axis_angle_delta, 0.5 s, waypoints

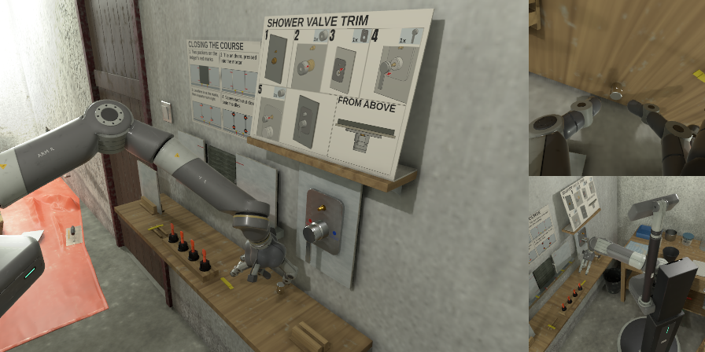R 681 359 83, 22 35 -91, -90 43 -5, 38, tips 0 -36 176, 30 123 158, 0 26 177, -30 119 162. Base. Camera 665 -517 749, -2 93 -37, 100 2 0

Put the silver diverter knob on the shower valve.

position: 1.5 1.8 -2.2; rotation: -0.62 0.77 -0.12 7.2; gripper: 4.2; thumb: 0.0 0.2 0.0; index: 0.0 0.2 -0.1; middle: 0.0 0.5 0.0; ring: 0.0 0.6 -0.6
base: 0.0 0.0 0.0
